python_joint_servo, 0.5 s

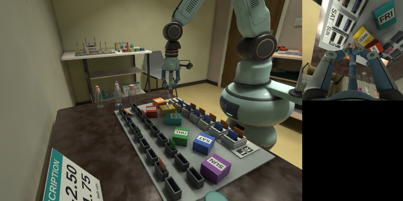R joints 4 14 123 1 35 -19, 383 -30 130, 1 0 -100, 97 24 1, 0, tips 0 -9 147, 6 4 146, -6 4 146. Torso joints 287. Base. Camera 607 656 376, -17 -90 -40, -98 19 -3
arm.servo_j([0.075, 0.247, 2.146, 0.012, 0.615, -0.326])
arm.gripper.move(0.000)
arm.move_thumb(0.000, -0.009, 0.147)
arm.move_index(0.006, 0.004, 0.146)
arm.move_middle(-0.006, 0.004, 0.146)
torso.move(0.287)
base.move(0.000, 0.000, 0.000)

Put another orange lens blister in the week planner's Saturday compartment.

arm.servo_j([0.041, 0.132, 2.385, 0.008, 0.499, -0.290])
arm.move_thumb(0.000, 0.001, 0.141)
arm.move_index(-0.003, -0.005, 0.139)
arm.move_middle(0.004, -0.005, 0.139)
